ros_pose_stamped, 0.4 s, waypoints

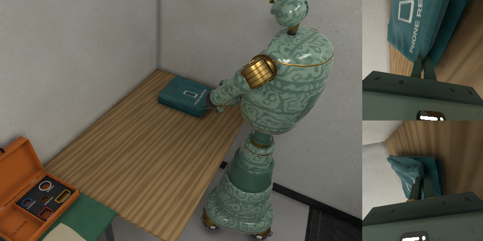R 455 -172 63, 76 21 -61, -59 -16 -79, 8. L 408 9 64, 76 21 -62, -59 -17 -79, 7. Base. Camera -378 1222 1203, 47 -59 -66, -75 -66 6
right_pose: {position: {x: 0.4548, y: -0.1715, z: 0.0634}, orientation: {x: -0.714, y: 0.544, z: -0.265, w: 0.351}}
right_gripper: {position: 0.0075}
left_pose: {position: {x: 0.4084, y: 0.0088, z: 0.0641}, orientation: {x: -0.718, y: 0.540, z: -0.268, w: 0.347}}
left_gripper: {position: 0.0074}
base: {forward: 0.0000, left: 0.0000, turn_left: 0.000}

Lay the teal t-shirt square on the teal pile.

right_pose: {position: {x: 0.4542, y: -0.1717, z: 0.0632}, orientation: {x: -0.714, y: 0.544, z: -0.265, w: 0.351}}
right_gripper: {position: 0.0209}
left_pose: {position: {x: 0.4080, y: 0.0087, z: 0.0633}, orientation: {x: -0.718, y: 0.541, z: -0.268, w: 0.347}}
left_gripper: {position: 0.0224}
base: {forward: 0.0000, left: -0.0001, turn_left: -0.001}
